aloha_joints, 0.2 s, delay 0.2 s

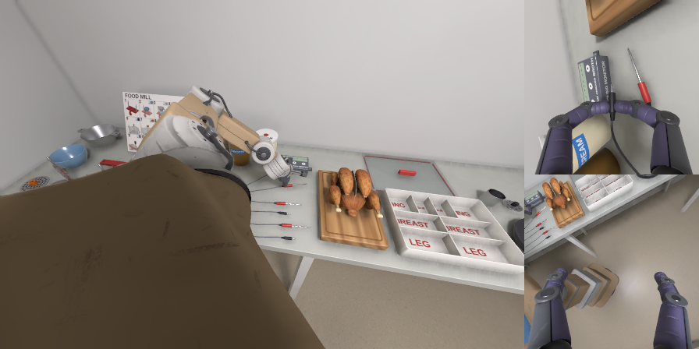R joints 18 116 19 141 -53 35 -129, 285 -292 412, 36 38 -85, 48 -86 -18, 126, tips 0 -74 146, 0 74 147. L joints 40 78 -81 104 -15 -52 134, 384 575 73, 53 45 -71, -46 -56 -69, 5, tips 0 12 130, 0 -10 131. Torso joints 653. Base. Head 67 45. Camera 45 76 646, 28 65 -70, 92 -39 0
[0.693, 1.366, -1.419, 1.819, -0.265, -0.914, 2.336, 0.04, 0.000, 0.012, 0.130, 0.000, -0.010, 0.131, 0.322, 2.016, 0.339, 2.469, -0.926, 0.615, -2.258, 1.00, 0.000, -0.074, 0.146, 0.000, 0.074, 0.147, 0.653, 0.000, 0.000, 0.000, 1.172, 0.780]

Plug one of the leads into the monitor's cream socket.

[0.896, 1.141, -1.342, 1.560, -0.978, -1.061, 2.233, 0.00, 0.000, -0.010, 0.113, 0.000, 0.021, 0.104, 0.325, 2.014, 0.337, 2.471, -0.928, 0.615, -2.257, 1.00, 0.000, -0.074, 0.146, 0.000, 0.074, 0.147, 0.653, 0.000, 0.000, 0.000, 1.170, 0.779]
